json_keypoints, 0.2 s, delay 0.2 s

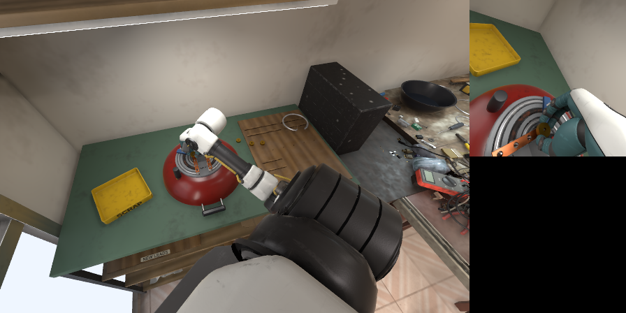R 476 -343 145, 0 -1 -100, 99 10 0, 17, tips 16 30 124, 24 62 125, 6 62 125, -10 42 56, -22 42 51. Base. Head -51 51. Camera 38 -64 732, 40 -49 -78, -78 -63 0
{"arm": {"points": [475.2, -341.4, 265.1, 457.3, -344.7, 145.1, 493.9, -341.0, 145.2], "thumb": [15.7, 30.2, 124.0], "index": [24.1, 61.8, 125.1], "middle": [6.2, 62.2, 124.8], "ring": [-9.9, 41.6, 56.3], "little": [-21.8, 41.6, 51.2]}, "base": [0.0, 0.0, 0.000], "head": [-0.890, 0.888]}

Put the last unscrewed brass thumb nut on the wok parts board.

{"arm": {"points": [474.3, -343.4, 265.5, 468.6, -352.1, 145.5, 480.9, -334.4, 145.6], "thumb": [15.0, 45.5, 119.3], "index": [22.9, 54.8, 123.1], "middle": [6.0, 55.7, 122.0], "ring": [-10.7, 42.3, 55.7], "little": [-21.4, 41.1, 51.8]}, "base": [-0.1, 0.0, 0.000]}
